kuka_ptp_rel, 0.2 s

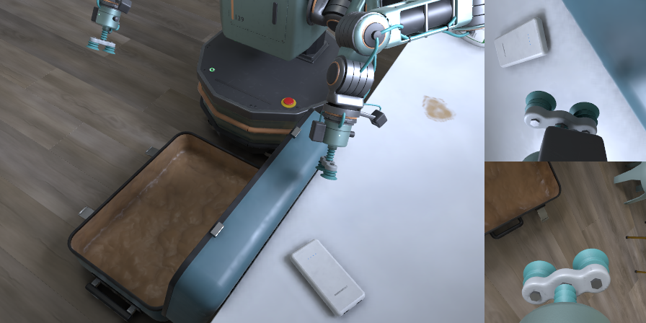R joints 166 11 17 124 18 -4 101, 546 -203 536, 64 5 -77, 76 -19 62, 40. L joints 149 57 42 109 67 3 -103, 567 440 510, 57 16 -81, -67 -49 -56, 40. Torso joints 58. Camera 1070 583 1145, -53 -36 -77, -56 83 -1

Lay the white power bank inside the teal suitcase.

R: PTP_REL {A1 0.00, A2 0.07, A3 -0.05, A4 0.22, A5 -0.02, A6 0.22, A7 -0.01}
L: PTP_REL {A1 -5.99, A2 -4.14, A3 1.66, A4 -10.83, A5 -0.65, A6 -0.72, A7 4.79}
SET_torso({t1 1.1})
